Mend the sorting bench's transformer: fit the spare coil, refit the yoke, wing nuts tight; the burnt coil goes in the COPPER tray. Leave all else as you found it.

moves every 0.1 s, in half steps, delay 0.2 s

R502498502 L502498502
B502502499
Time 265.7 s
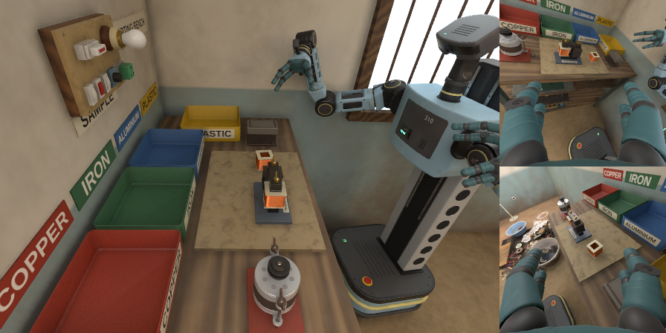C536 R543578486473551418411519542112t519434631i519566631m481566631r481434631e593617541 L620575372422549540527469591112t519566631i519434631m481434631r481566631e687619341

B508508498
B516516496
B523524494
R497502491 B530530492
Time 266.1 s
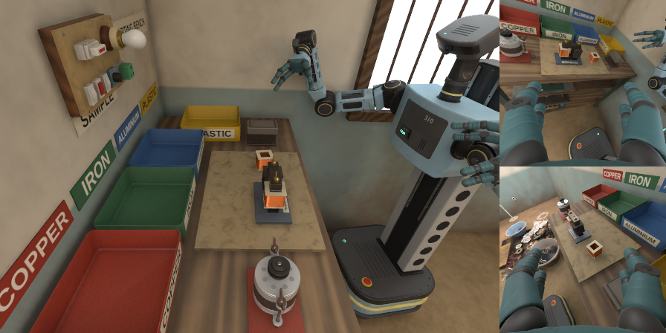C536 R542578485473551418411519542112t519434631i519566631m481566631r481434631e592617540 L618574371423549540528469591112t519566631i519434631m481434631r481566631e686619340

B537537491
B543542490
B546546489
B548548488
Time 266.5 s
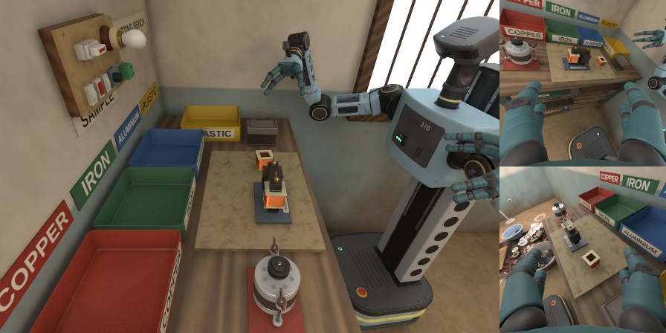C536 R531578472471551419412519544112t519434631i519566631m481566631r481434631e584617528 L605574357424549542530469590112t519566631i519434631m481434631r481566631e674619326

B550549487
B550549487
B548548488
B545545489
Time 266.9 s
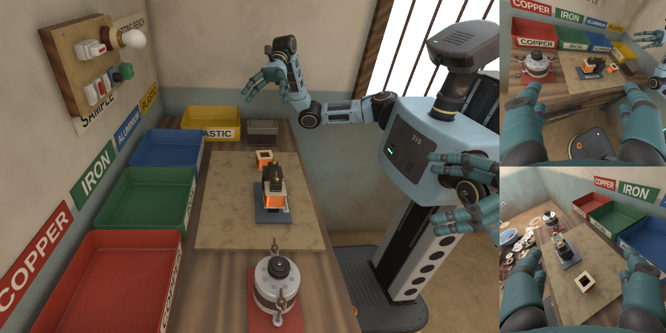C536 R514578454468551420414519547112t519434631i519566631m481566631r481434631e570617509 L584575336425549545533468589112t519566631i519434631m481434631r481566631e652619304

L506498503 B542541490
B537536491
B530530492
B522522494
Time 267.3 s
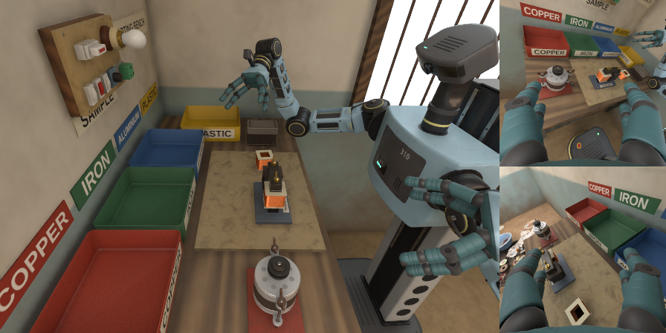C536 R498578439465551421415519550112t519434631i519566631m481566631r481434631e555617491 L564575318427549547536468588112t519566631i519434631m481434631r481566631e631619284

B515515496
hold
hold
hold
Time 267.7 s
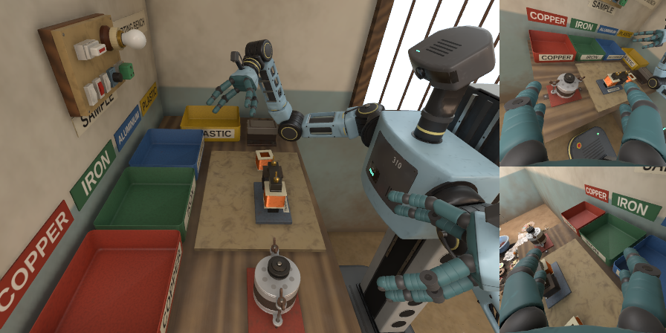C536 R491578432464551422416519551112t519434631i519566631m481566631r481434631e547617482 L555575311427549549537468587112t519566631i519434631m481434631r481566631e619619273

hold
hold
R506502492504500496500t500503500i500497500m500497500r500503500 L486502505492502496500t500497500i500504500m500504500r500496500
R517504489511502491500t500512500i500488500m500488500r500512500e499482512 L469502514482504491500t500488500i500512500m500512500r500488500
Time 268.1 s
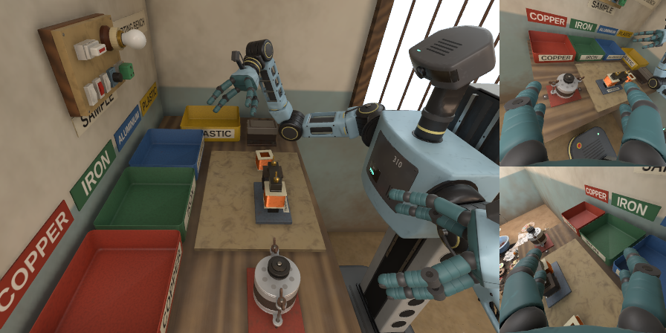C536 R491578433464551422416519551112t519434631i519566631m481566631r481434631e547617482 L555575311427549548537469587112t519566631i519434631m481434631r481566631e619619273

R535508478523506481500e499460524 L438504531465508482500t500488500i500512500m500512500r500488500
R548514468536510472500t500511500i500489500m500489500r500511500e498440530 L410508541451514473500t500489500i500511500m500511500r500489500
R560520455546512464500t500511499i500490499m500490499r500510499e493422522 L389510550442518467500t500498501i500504501m500504501r500496501
R569524448552514461500t500511500i500489500m500489500r500511500e488412505 L385512552442520465500t500486501i500521501m500521501r500479501
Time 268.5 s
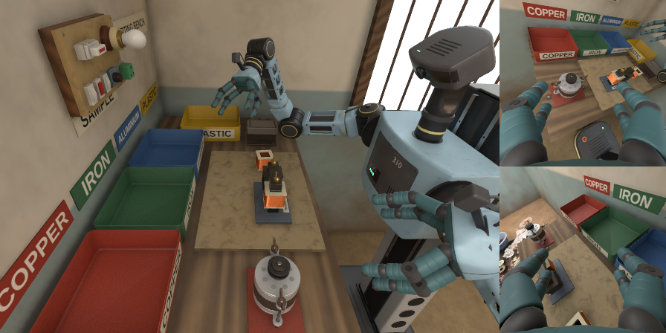C536 R494580430466559427418521554094t519445631i519555632m481555632r481445632e547615483 L549575314432559544538476589094t519555631i519445631m481445631r481555631e618613271

R573526446556516459500t500511500i500489500m500489500r500511500e484406491 L404512543451518471500t500497500i500505500m500505500r500495500
R575526444558518459500t500512500i500488500m500488500r500512500 L430508532465514480500t500485499i500522499m500522499r500478499
R577526444558520461500t500512500i500489500m500489500r500511500e488392467 L461504520481508489500t500504499i500494499m500494499r500506499
R575526442560522463500t500512500i500489500m500489500r500511500e496382464 L483500509t500504499i500493499m500493499r500507499
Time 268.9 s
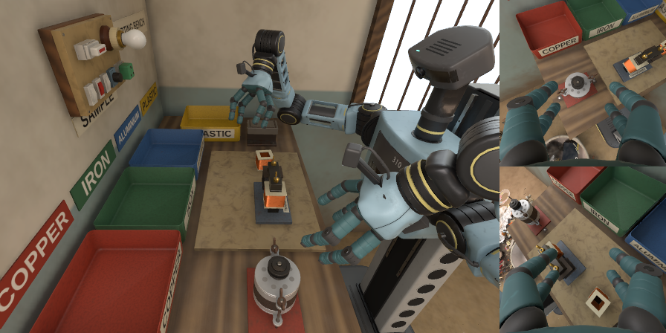C536 R504584422477584450428520566069t519458631i519544631m481544631r481456631e545601485 L532578321450582529545496589073t519546632i519457632m481457632r481543632e609584270

R571526446558522467500t500512500i500488500m500488500r500512500e506372462
R565524451552520471500t500512500i500488500m500488500r500512500e510386454
R550518463541516478500t500505500i500488500m500488500r500512500e510412454
R535512476529512485500t500505500i500494500m500494500r500506500e510440464
